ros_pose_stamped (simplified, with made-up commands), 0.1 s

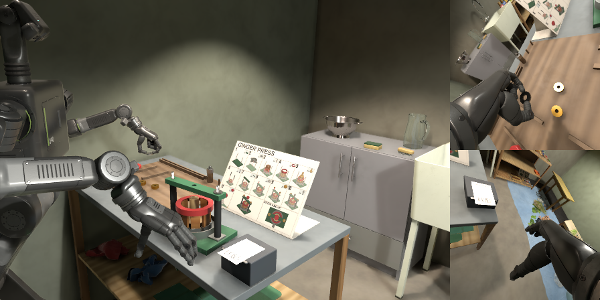R 400 -403 991, 0 0 -100, 99 -17 0, 96, tips 15 -12 123, 21 106 124, 4 106 125, -13 107 122, -28 104 102. L 305 500 945, 0 -1 -100, -100 8 0, 13, tips 18 -27 107, 18 -65 108, 6 -44 64, -10 -42 58, -22 -41 52. Base. Camera 435 -1117 1434, 13 95 -28, 99 -13 1
right_pose: {position: {x: 0.3995, y: -0.4032, z: 0.9909}, orientation: {x: -0.765, y: -0.644, z: 0.000, w: 0.001}}
right_gripper: {position: 0.0960}
right_thumb: {thumb_x: 0.0150, thumb_y: -0.0120, thumb_z: 0.1231}
right_index: {index_x: 0.0211, index_y: 0.1057, index_z: 0.1242}
right_middle: {middle_x: 0.0040, middle_y: 0.1063, middle_z: 0.1253}
right_ring: {ring_x: -0.0125, ring_y: 0.1067, ring_z: 0.1216}
right_little: {little_x: -0.0281, little_y: 0.1044, little_z: 0.1022}
left_pose: {position: {x: 0.3048, y: 0.4997, z: 0.9451}, orientation: {x: 0.678, y: -0.735, z: 0.003, w: 0.003}}
left_gripper: {position: 0.0129}
left_thumb: {thumb_x: 0.0179, thumb_y: -0.0267, thumb_z: 0.1067}
left_index: {index_x: 0.0179, index_y: -0.0653, index_z: 0.1078}
left_middle: {middle_x: 0.0064, middle_y: -0.0439, middle_z: 0.0643}
left_ring: {ring_x: -0.0096, ring_y: -0.0416, ring_z: 0.0577}
left_little: {little_x: -0.0217, little_y: -0.0410, little_z: 0.0523}
base: {forward: 0.0000, left: 0.0000, turn_left: 0.000}

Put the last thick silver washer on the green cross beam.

right_pose: {position: {x: 0.3995, y: -0.4032, z: 0.9910}, orientation: {x: -0.765, y: -0.644, z: 0.000, w: 0.001}}
right_thumb: {thumb_x: 0.0149, thumb_y: -0.0120, thumb_z: 0.1231}
left_pose: {position: {x: 0.3212, y: 0.4366, z: 0.9698}, orientation: {x: 0.655, y: -0.755, z: 0.008, w: 0.003}}
left_gripper: {position: 0.0090}
left_thumb: {thumb_x: 0.0177, thumb_y: -0.0285, thumb_z: 0.1054}
left_index: {index_x: 0.0180, index_y: -0.0617, index_z: 0.1060}
left_middle: {middle_x: 0.0063, middle_y: -0.0439, middle_z: 0.0651}
left_ring: {ring_x: -0.0105, ring_y: -0.0411, ring_z: 0.0575}
left_little: {little_x: -0.0214, little_y: -0.0410, little_z: 0.0522}
base: {forward: 0.0000, left: -0.0001, turn_left: 0.000}
